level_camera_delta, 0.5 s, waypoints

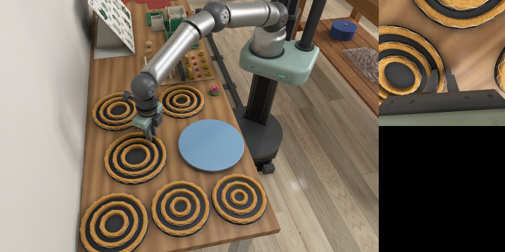R -137 783 655, 0 100 0, 48 0 88, 17. Camera 1621, 0 75 67, 100 0 0

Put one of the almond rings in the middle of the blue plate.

R500500500500500500491
